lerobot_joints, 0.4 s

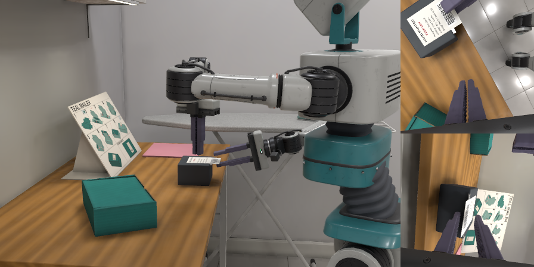R joints 39 50 -83 121 -36 -44 1, 509 -78 82, 86 45 -24, 22 11 97, 30. L joints 93 26 -88 92 93 -93 -19, 480 94 154, 1 0 -100, -100 -10 -1, 5. Torso joints 356. Base. Camera -325 1269 519, 55 -81 -21, -83 -56 0
{"right_j1.pos": 39.0, "right_j2.pos": 50.4, "right_j3.pos": -82.7, "right_j4.pos": 120.5, "right_j5.pos": -35.5, "right_j6.pos": -43.7, "right_j7.pos": 1.3, "right_grip.pos": 23, "left_j1.pos": 93.1, "left_j2.pos": 26.1, "left_j3.pos": -88.3, "left_j4.pos": 91.8, "left_j5.pos": 92.5, "left_j6.pos": -92.6, "left_j7.pos": -18.7, "left_grip.pos": 4, "t1.pos": 355.7, "forward.pos": 0.0, "left.pos": 0.0, "turn_left.pos": 0.0}

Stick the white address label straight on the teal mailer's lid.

{"right_j1.pos": 39.0, "right_j2.pos": 50.4, "right_j3.pos": -82.7, "right_j4.pos": 120.4, "right_j5.pos": -35.5, "right_j6.pos": -43.7, "right_j7.pos": 1.4, "right_grip.pos": 0, "left_j1.pos": 93.0, "left_j2.pos": 26.1, "left_j3.pos": -88.3, "left_j4.pos": 91.7, "left_j5.pos": 92.5, "left_j6.pos": -92.6, "left_j7.pos": -18.8, "left_grip.pos": 6, "t1.pos": 355.7, "forward.pos": 0.3, "left.pos": 0.0, "turn_left.pos": 0.0}
